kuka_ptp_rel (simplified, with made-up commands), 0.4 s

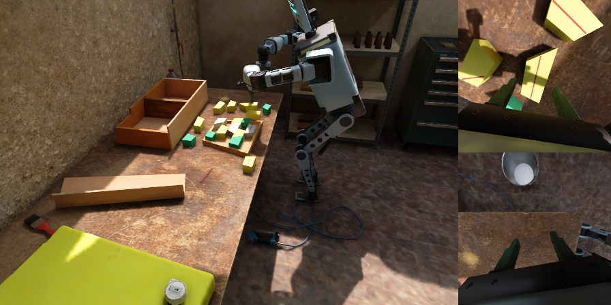R joints 114 56 -96 117 -96 82 138, 451 -262 132, 0 0 -100, -98 -21 0, 61. L joints 107 19 -94 94 79 -83 98, 485 42 80, 0 0 -100, 37 -93 0, 72. Torso joints 390. Base. Camera 103 2030 1007, 22 -80 -56, -97 -25 -3

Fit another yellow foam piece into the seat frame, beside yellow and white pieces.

R: PTP_REL {A1 0.00, A2 0.03, A3 0.00, A4 0.05, A5 -0.01, A6 0.00, A7 0.02}
L: PTP_REL {A1 -2.21, A2 -0.55, A3 -0.81, A4 -3.04, A5 -1.81, A6 1.91, A7 -1.97}
